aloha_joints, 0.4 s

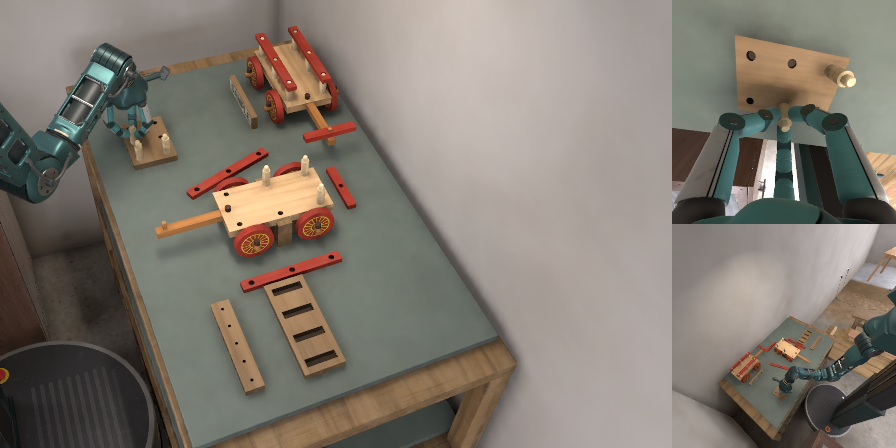R joints -42 10 101 19 -76 152, 364 304 875, 1 0 -100, -31 -95 0, 10, tips 0 -13 152, 13 7 152, -11 6 152. Torso joints 737. Base. Camera 235 -985 2040, 29 58 -76, 92 -37 7
[-0.739, 0.181, 1.767, 0.328, -1.329, 2.647, 0.07, 0.000, -0.013, 0.152, 0.013, 0.007, 0.152, -0.011, 0.006, 0.152, 0.737, 0.000, 0.000, 0.000]

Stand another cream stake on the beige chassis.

[-0.632, 0.218, 1.909, 0.372, -1.529, 2.634, 0.00, 0.000, -0.003, 0.147, -0.001, 0.000, 0.145, 0.002, -0.001, 0.144, 0.737, 0.000, 0.000, 0.000]
